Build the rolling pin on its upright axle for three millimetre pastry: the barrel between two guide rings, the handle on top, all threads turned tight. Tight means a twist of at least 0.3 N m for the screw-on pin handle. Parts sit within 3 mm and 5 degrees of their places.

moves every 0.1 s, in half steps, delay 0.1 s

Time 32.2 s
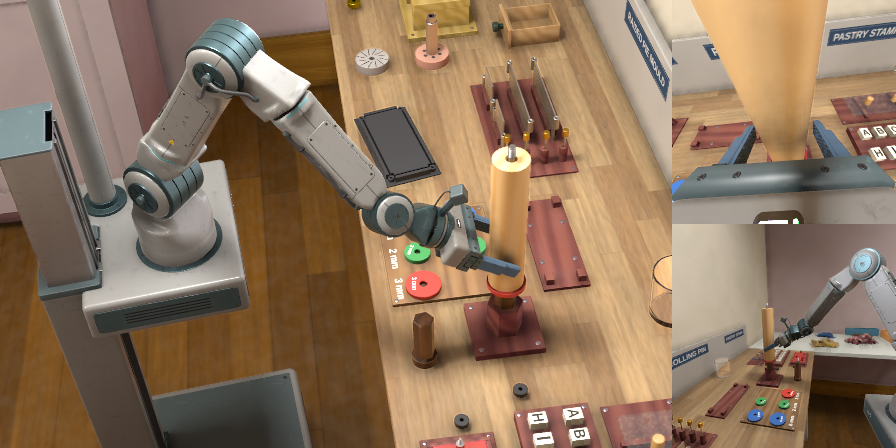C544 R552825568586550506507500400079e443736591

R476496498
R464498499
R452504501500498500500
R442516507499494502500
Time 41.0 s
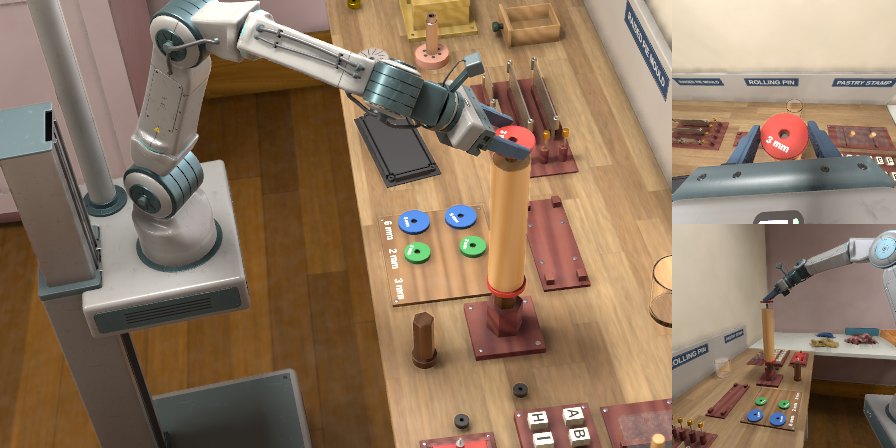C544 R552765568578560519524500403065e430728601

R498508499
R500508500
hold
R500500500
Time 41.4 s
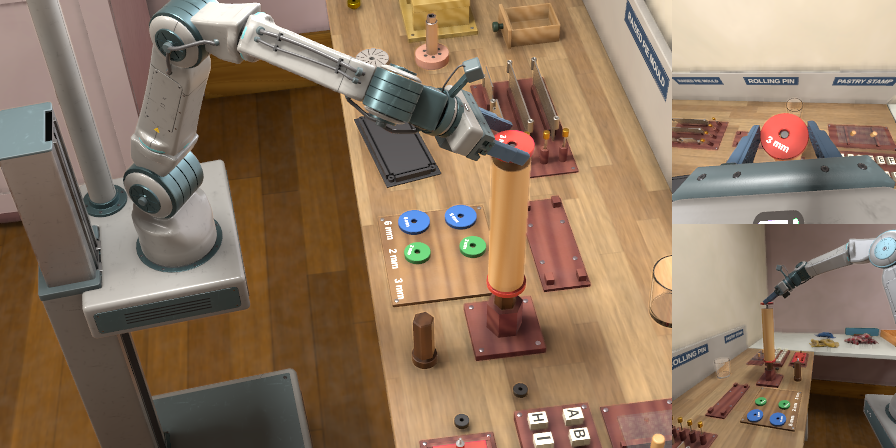C544 R552766568578560519524500403065e430728601

hold
hold
R500506500
R500514500
R500520500
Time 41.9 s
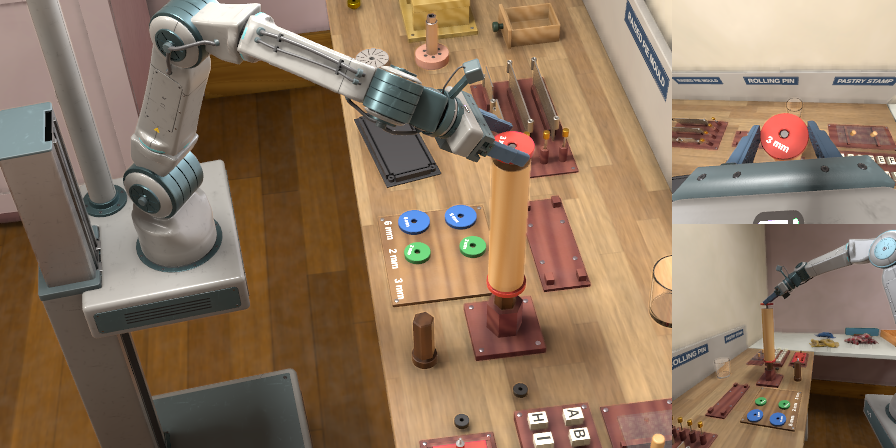C544 R552768568578560519524500403065e430728601

R500520500
R500518500
R500512500
hold
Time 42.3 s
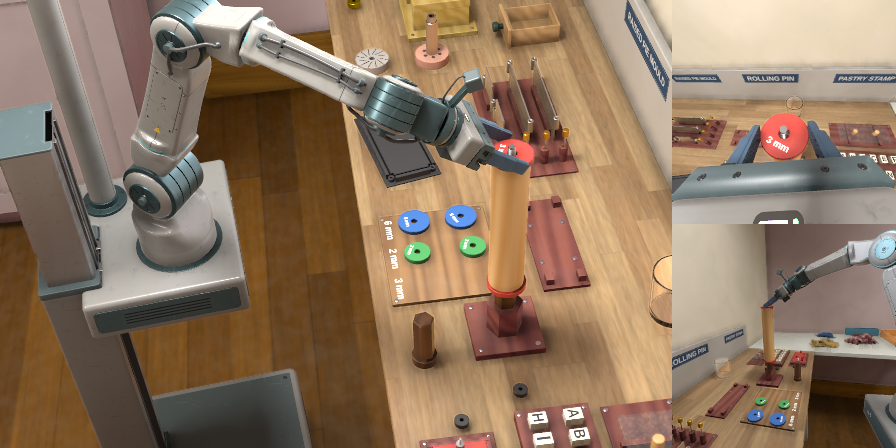C544 R552771568578560519524500403065e430728601

hold
R500504500500500500514
hold
hold
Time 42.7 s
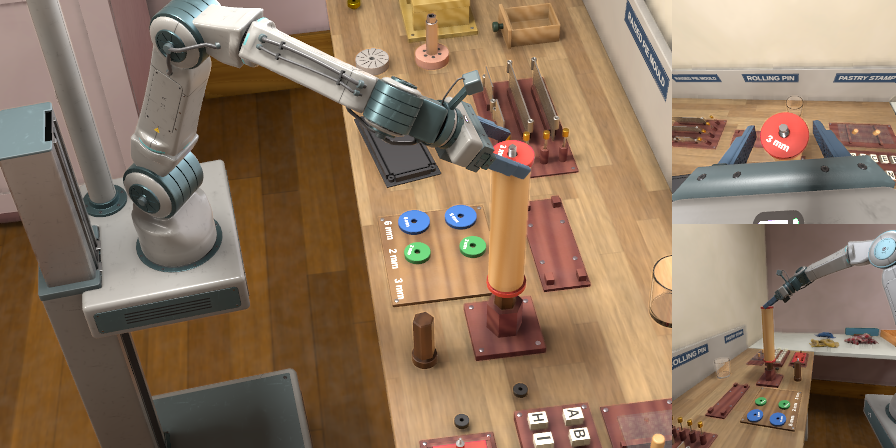C544 R552772568578560519524500403079e430728600

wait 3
R497498501
R496498500
R490496497
R480492494
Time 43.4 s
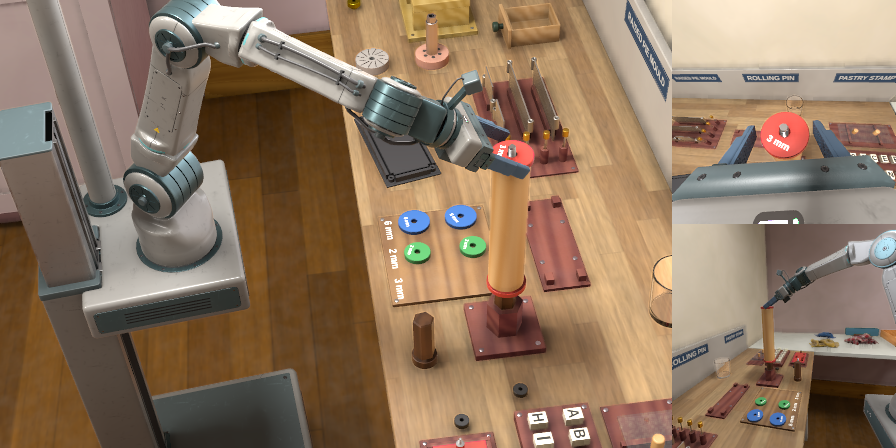C544 R551771568578560519524500403079e429728601

R464488492
R451486490
R444486486
R441486484
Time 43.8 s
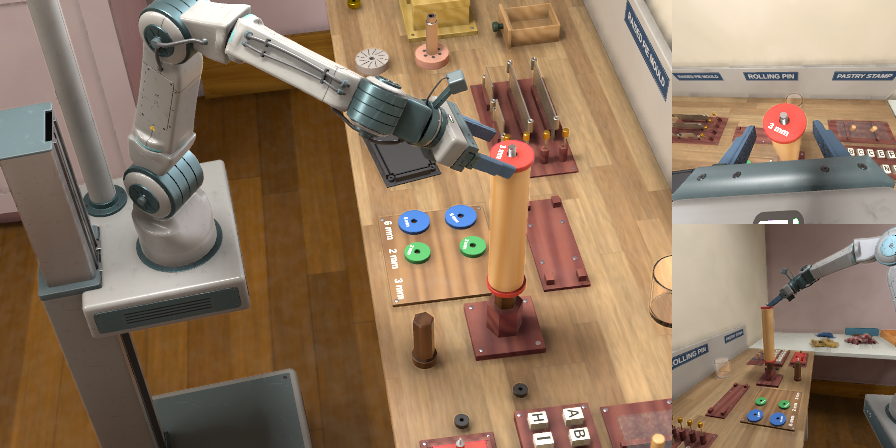C544 R543769566578559519524500403079e423726603

R442486485
R448486488
R460490490
R472494492
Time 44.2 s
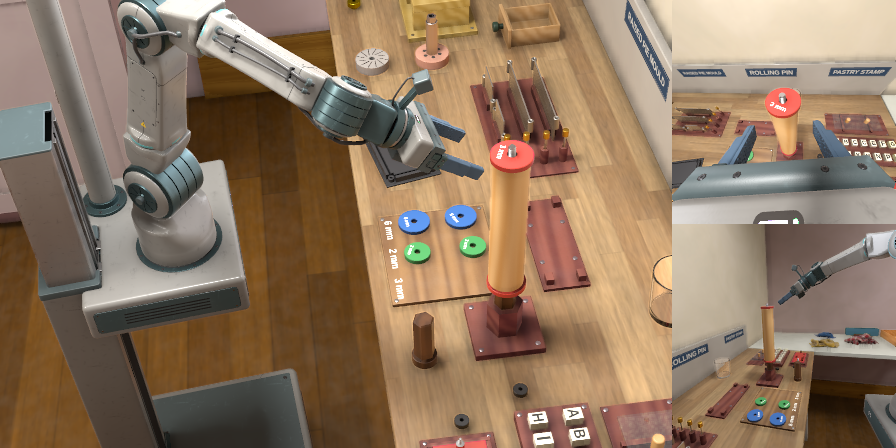C544 R532766564578559519524500403079e416724606

R484496496
hold
hold
hold
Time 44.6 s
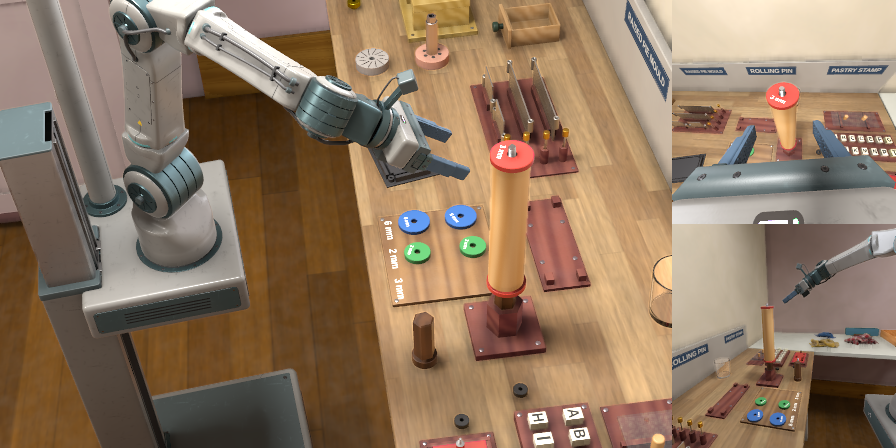C544 R529765563578559519524500403079e414724606

R500502500
R500502500e500494496
R500502500e500484496
Re502474496
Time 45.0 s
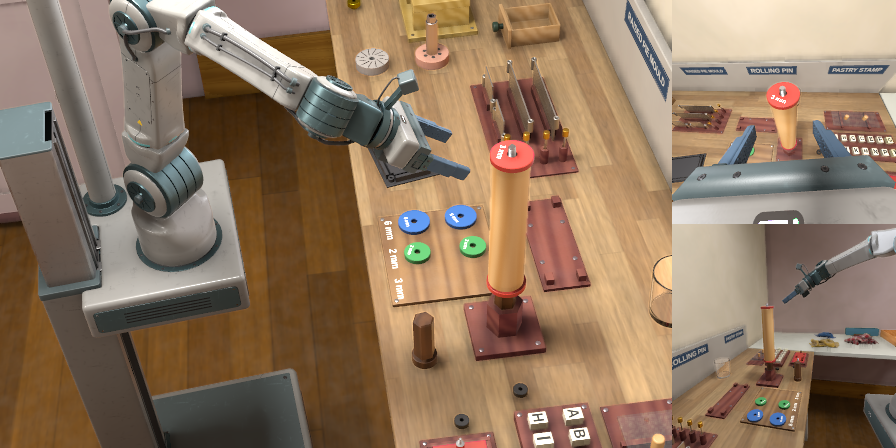C544 R529766563578560519524500403079e414722606

Re504470497
Re505468496
R500500500e505472496
R500498500e504480497
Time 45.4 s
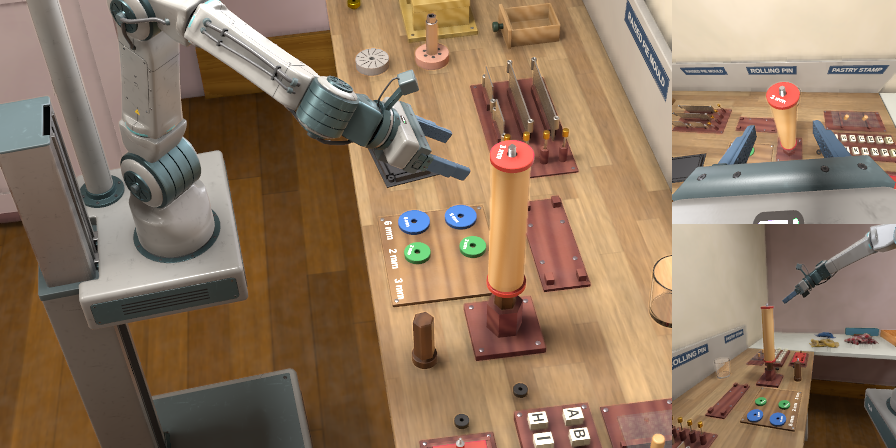C544 R529766563578560519524500403079e415716605

hold
hold
hold
hold
R498500499
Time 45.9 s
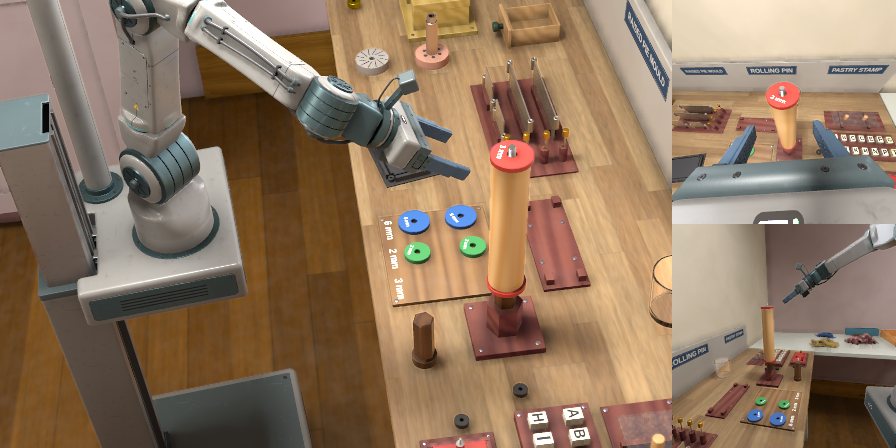C544 R529765563578560519524500403079e415715605

hold
R496500500 B502500500
R492500498 B504500500
R490500497 B506500500
R488500498 B507500500
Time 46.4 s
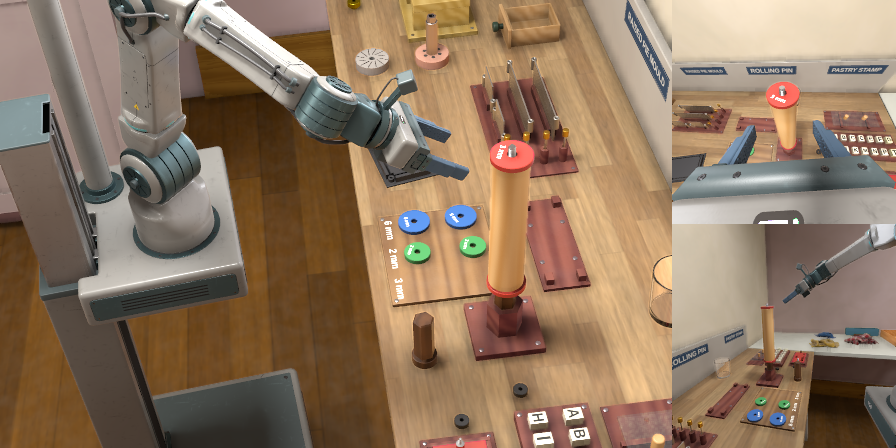C544 R529766563578560519524500403079e416715606

R484498496 B508500500
R481500497 B509500500
R480500496 B510500500
R478500495 B512500500
